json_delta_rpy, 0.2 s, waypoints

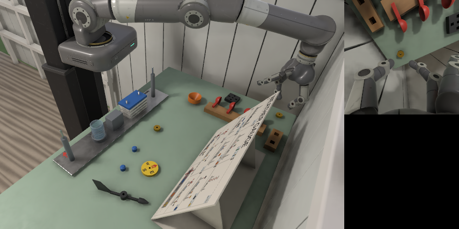R 821 144 92, -1 0 -100, -75 66 1, 37, tips 0 -31 176, 30 122 160, 0 29 178, -30 124 158. Base. Camera 662 -714 665, -26 69 -68, 92 38 4

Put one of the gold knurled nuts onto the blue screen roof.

{"arm": {"position": {"x": 2.4, "y": -1.4, "z": -28.9}, "rotation": {"roll": 0.2, "pitch": -0.6, "yaw": -0.2}, "thumb": {"thumb_x": 0.0, "thumb_y": 0.1, "thumb_z": 0.2}, "index": {"index_x": 0.0, "index_y": 4.0, "index_z": -3.9}, "middle": {"middle_x": 0.0, "middle_y": 0.3, "middle_z": 0.2}, "ring": {"ring_x": 0.0, "ring_y": 0.8, "ring_z": -0.3}}}
